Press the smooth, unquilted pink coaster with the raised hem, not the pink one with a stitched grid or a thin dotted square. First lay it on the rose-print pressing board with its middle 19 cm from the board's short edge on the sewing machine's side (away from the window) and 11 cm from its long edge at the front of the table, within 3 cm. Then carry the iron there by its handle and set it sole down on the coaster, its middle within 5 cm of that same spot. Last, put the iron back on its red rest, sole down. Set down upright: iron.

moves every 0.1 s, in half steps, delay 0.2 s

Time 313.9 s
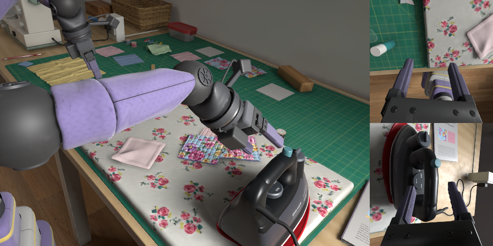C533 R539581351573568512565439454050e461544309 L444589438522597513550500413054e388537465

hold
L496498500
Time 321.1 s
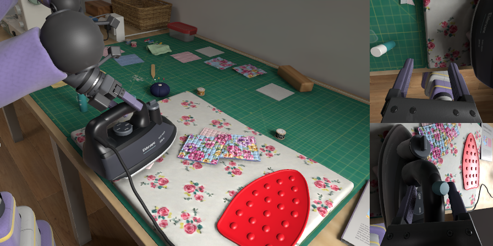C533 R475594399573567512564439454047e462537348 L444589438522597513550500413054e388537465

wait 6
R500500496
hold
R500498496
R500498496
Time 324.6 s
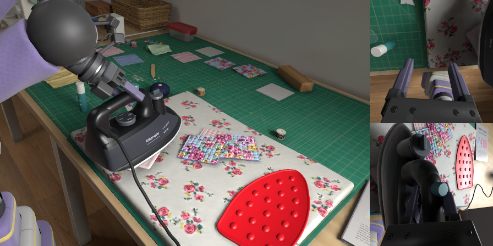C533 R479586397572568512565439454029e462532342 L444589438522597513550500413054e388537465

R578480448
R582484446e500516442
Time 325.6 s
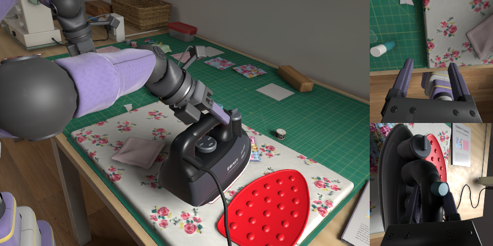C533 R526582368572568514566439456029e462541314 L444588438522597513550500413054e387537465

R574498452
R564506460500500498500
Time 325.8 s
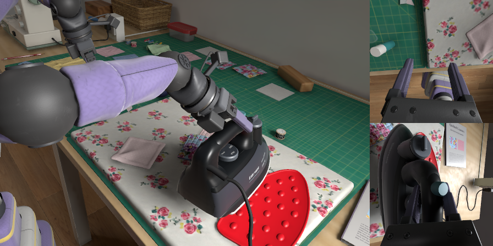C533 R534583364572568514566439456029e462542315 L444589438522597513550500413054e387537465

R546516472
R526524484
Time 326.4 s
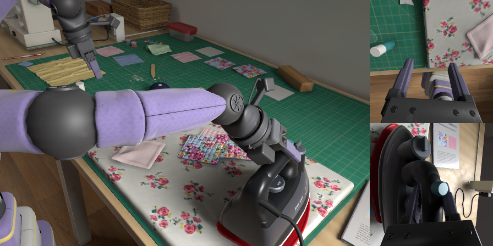C533 R552590353573567514565438456029e466550320 L444589438522597513550500413054e387537465

hold
hold
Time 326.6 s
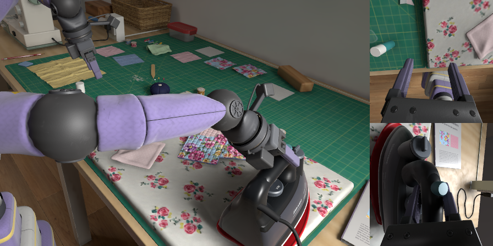C533 R552592353572567514565439456029e467551321 L444589438522597513550500413054e387537465

hold
hold
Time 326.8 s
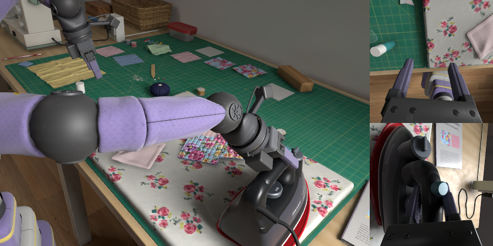C533 R552593353572568514566439456029e467552321 L444589438522597513550500413054e387537465

hold
R490492502
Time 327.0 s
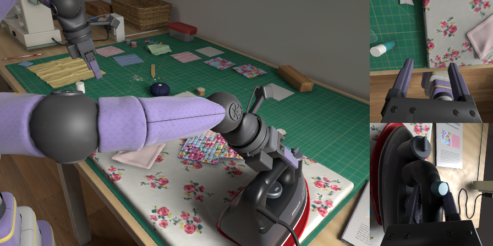C533 R552593353572568514566439456029e467552321 L444589438522597513550500413054e387537465

R488492504
R488492504
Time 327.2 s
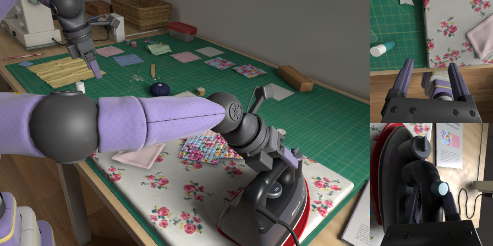C533 R552593353572568514566439456029e467552321 L444589438522597513550500413054e387537465

hold
hold
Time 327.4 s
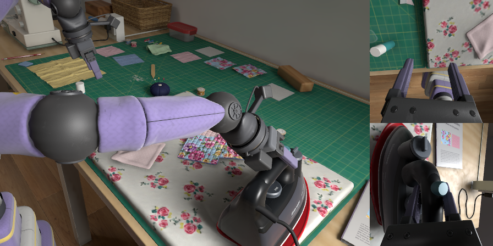C533 R551593354572568514566439456029e467551321 L444589438522597513550500413054e387537465

R494496500500500500521
hold
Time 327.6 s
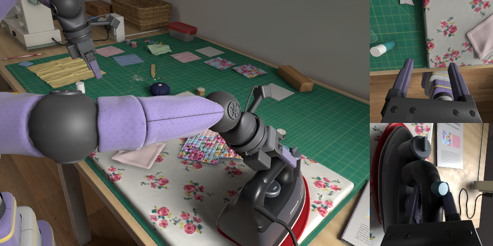C533 R551593354572568514566439456029e467551320 L444589438522597513550500413054e387537465

hold
hold
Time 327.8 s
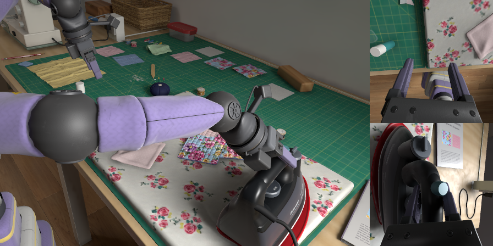C533 R551594354572568514566439456029e467552321 L444589438522597513550500413054e387537465

R494502500
R488494498
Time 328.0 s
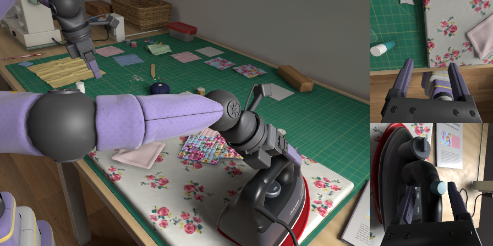C533 R551593354572568514566439456050e467552321 L443588438522597513550500413054e388537465

R478484496
R462468494
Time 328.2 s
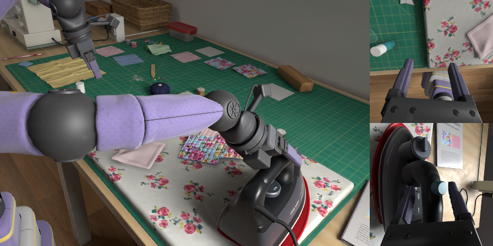C533 R551593354572568514566439456050e467552321 L444589438522597513550500414054e388537465

R446454492
R436442486
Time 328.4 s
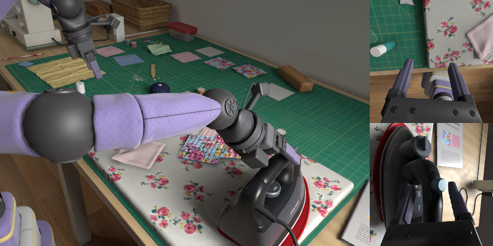C533 R549592354572568514566439456050e466550319 L444589438522597513550500413054e388537465

R434434480
R438436476e468474458
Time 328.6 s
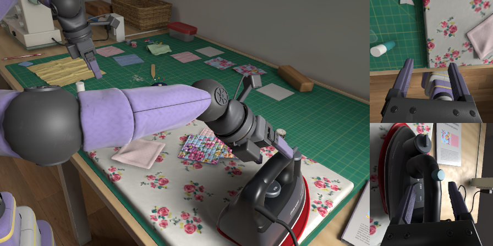C533 R544587353572568514566439456050e463547313 L444589438522597513550500413054e388537465

R448444476e470478466
R462458480
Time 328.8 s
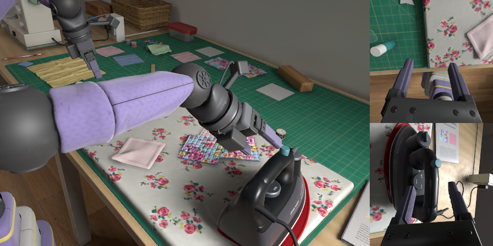C533 R537580351573567514565439456050e459544307 L444589438522597513550500413054e388537465

R476474488
R488488494
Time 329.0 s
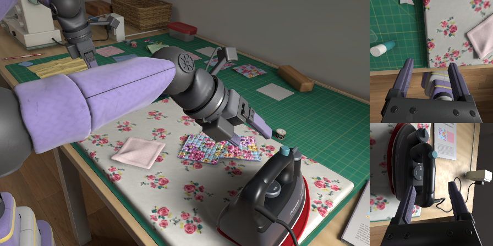C533 R531573348573567514565439456050e456541302 L444589438522597513550500414054e388537465

hold
hold
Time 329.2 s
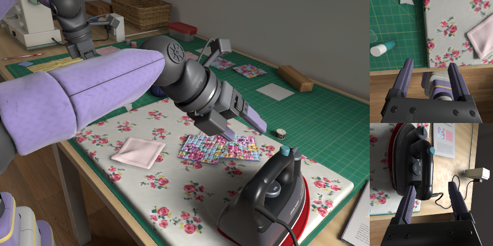C533 R528570346572568514566439456050e454541300 L444589438522597513550500413054e388537465

hold
hold
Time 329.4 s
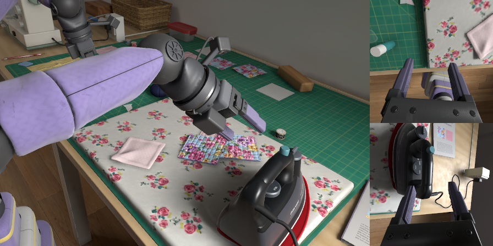C533 R528570346572568514566439456050e454541300 L444589438522597513550500413054e388537465

R498498500
R500498498
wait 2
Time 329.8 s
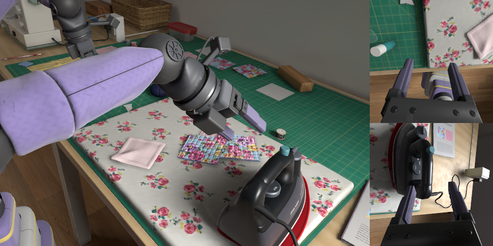C533 R528570346572568514566439456050e454541300 L444589438522597513550500413054e388537465

hold
hold
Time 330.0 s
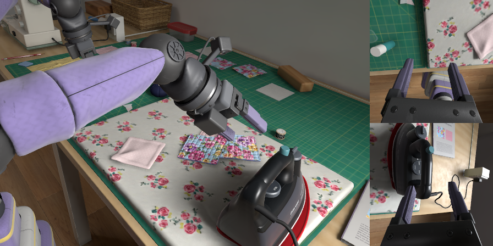C533 R529570346572568514566439456050e454541300 L444589438522597513550500413054e388537465

hold
hold
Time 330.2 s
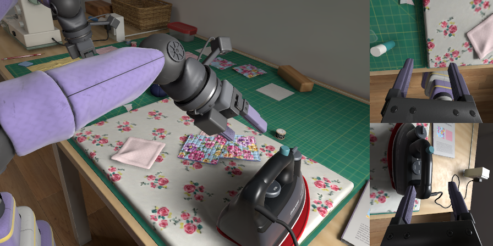C533 R529570346572568514566439456050e454541300 L444589438522597513550500413054e388537465

hold
hold
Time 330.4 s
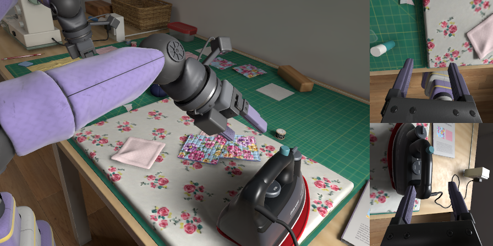C533 R529570346572568514566439456050e454541300 L444589438522597513550500413054e388537465

hold
hold
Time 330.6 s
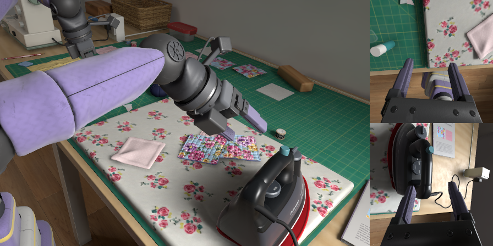C533 R529570346572568514566439456050e454541300 L444589438522597513550500413054e388537465

done
